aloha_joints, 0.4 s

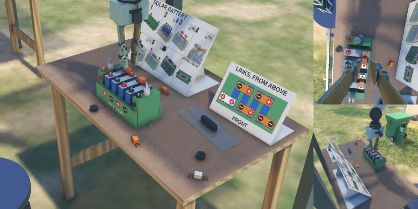R joints 41 40 114 -1 25 52, 558 -457 980, 0 -1 -100, 100 -2 0, 31. Torso joints 231. Base. Camera -320 -1713 1787, 53 65 -55, 79 -61 3
[0.708, 0.705, 1.996, -0.022, 0.436, 0.904, 0.18, 0.231, 0.000, 0.000, 0.000]

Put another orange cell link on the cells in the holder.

[0.668, 0.765, 1.859, -0.025, 0.521, 1.003, 0.17, 0.231, 0.000, 0.000, 0.000]
